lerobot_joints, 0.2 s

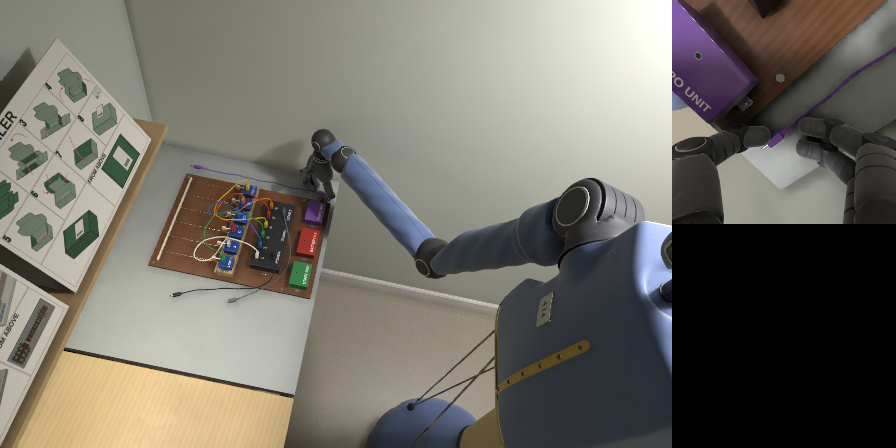R joints 18 13 40 76 -10 -101 13, 658 -714 4, -3 4 -100, 70 -71 -5, 31, tips 0 -27 158, 15 26 160, -15 26 160. Torso joints 936. Base. Camera 597 443 1557, -1 -56 -83, -98 -16 12
{"j1.pos": 18.4, "j2.pos": 13.3, "j3.pos": 40.1, "j4.pos": 75.5, "j5.pos": -10.1, "j6.pos": -100.8, "j7.pos": 13.2, "grip.pos": 20, "thumb_x.pos": 0.0, "thumb_y.pos": -27.4, "thumb_z.pos": 158.2, "index_x.pos": 15.2, "index_y.pos": 25.8, "index_z.pos": 159.7, "middle_x.pos": -15.2, "middle_y.pos": 25.6, "middle_z.pos": 159.7, "t1.pos": 936.0, "forward.pos": 0.0, "left.pos": 0.0, "turn_left.pos": 0.0}

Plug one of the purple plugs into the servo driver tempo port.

{"j1.pos": 18.4, "j2.pos": 13.2, "j3.pos": 40.2, "j4.pos": 75.6, "j5.pos": -10.1, "j6.pos": -100.9, "j7.pos": 13.2, "grip.pos": 20, "thumb_x.pos": 0.0, "thumb_y.pos": -27.4, "thumb_z.pos": 158.2, "index_x.pos": 15.2, "index_y.pos": 26.2, "index_z.pos": 160.0, "middle_x.pos": -15.2, "middle_y.pos": 25.6, "middle_z.pos": 160.1, "t1.pos": 935.9, "forward.pos": 0.0, "left.pos": -0.2, "turn_left.pos": 0.0}
